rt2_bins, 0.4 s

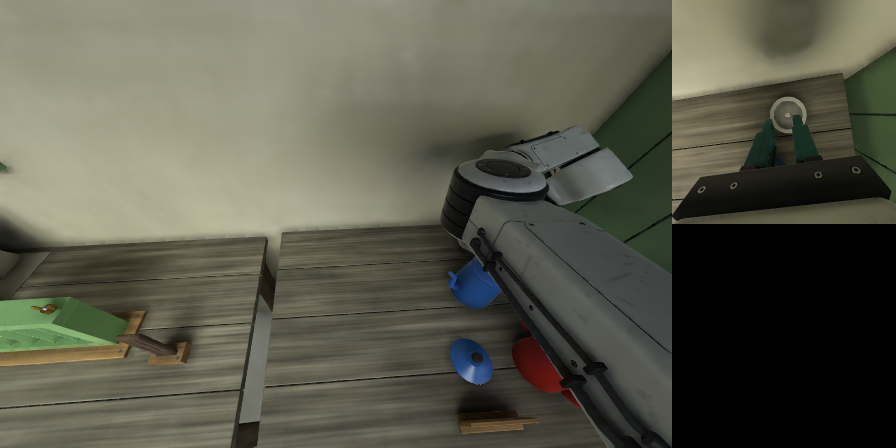R 866 -367 181, 41 -2 -91, -8 -100 -1, 26. Base. Head -10 50. Camera 518 182 653, 63 -11 -77, -17 -98 0

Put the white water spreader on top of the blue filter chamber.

0 133 125 65 126 122 171 185 128 128 128 128 128
